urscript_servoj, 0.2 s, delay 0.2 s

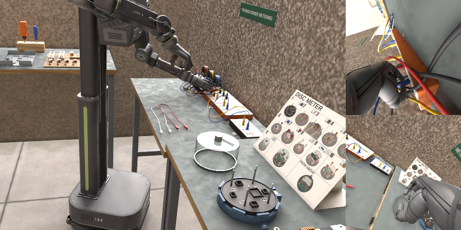R joints 21 112 -32 135 74 -37 39, 396 -342 352, 0 0 -100, 98 17 0, 12, tips 14 22 91, 14 57 92, 5 37 62, -8 34 55, -18 33 50. L joints -4 25 -3 76 -53 15 5, 532 350 52, 82 41 -41, -48 87 -10, 0, tips 12 -31 88, 15 -48 92, 6 -38 53, -8 -36 47, -18 -35 43. Torso joints 865. Base. Camera 538 -1632 731, -11 91 -40, 98 16 8
servoj([0.3685, 1.9530, -0.5552, 2.3643, 1.2940, -0.6453, 0.6864]) # right
rq_move(217) # right
set_thumb([0.014, 0.022, 0.091]) # right
set_index([0.014, 0.057, 0.092]) # right
set_middle([0.005, 0.037, 0.062]) # right
set_ring([-0.008, 0.034, 0.055]) # right
set_little([-0.018, 0.033, 0.050]) # right
servoj([-0.0758, 0.4378, -0.0605, 1.3212, -0.9272, 0.2578, 0.0815]) # left
rq_move(255) # left
set_thumb([0.012, -0.031, 0.088]) # left
set_index([0.015, -0.048, 0.092]) # left
set_middle([0.006, -0.038, 0.053]) # left
set_ring([-0.008, -0.036, 0.047]) # left
set_little([-0.018, -0.035, 0.043]) # left
set_torso([0.865])
set_base([0.000, 0.000, 0.0000])

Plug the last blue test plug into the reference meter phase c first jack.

servoj([0.3697, 1.9550, -0.5590, 2.3648, 1.2937, -0.6420, 0.6861]) # right
rq_move(218) # right
set_thumb([0.014, 0.021, 0.091]) # right
set_index([0.015, 0.057, 0.092]) # right
set_ring([-0.008, 0.033, 0.055]) # right
servoj([-0.0843, 0.4583, -0.0790, 1.3505, -0.9275, 0.2311, 0.1057]) # left
set_thumb([0.015, -0.037, 0.087]) # left
set_index([0.017, -0.038, 0.088]) # left
set_middle([0.006, -0.039, 0.052]) # left
set_ring([-0.009, -0.036, 0.046]) # left
set_little([-0.018, -0.035, 0.042]) # left
set_base([0.000, 0.000, -0.0001])
